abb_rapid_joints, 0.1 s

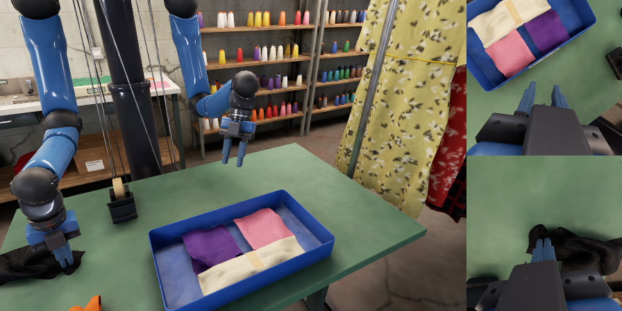R joints 5 18 77 -2 -95 -15, 546 -260 14, 0 -3 -100, 19 -98 3, 3. L joints 9 10 112 21 -109 -43, 516 211 162, 24 -30 -92, -68 -73 6, 34. Torso joints 716. Base. Camera 1115 -57 548, -79 36 -49, 42 91 -1
T_ROB_R: MoveAbsJ [4.5,18.0,76.9,-1.9,-94.6,-15.4], vmax, fine, tool0;
T_ROB_R: g_MoveTo 3.2;
T_ROB_L: MoveAbsJ [9.3,9.8,112.4,20.8,-109.2,-42.6], vmax, fine, tool0;
T_ROB_L: g_MoveTo 34.0;
Set_torso [716.3];
Set_base [0.0,0.0,0.0];

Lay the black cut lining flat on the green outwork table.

T_ROB_R: MoveAbsJ [4.4,17.9,76.6,-2.0,-94.4,-15.6], vmax, fine, tool0;
T_ROB_R: g_MoveTo 3.4;
T_ROB_L: MoveAbsJ [9.2,9.9,112.3,20.8,-109.2,-42.5], vmax, fine, tool0;
Set_base [-0.1,0.1,0.0];
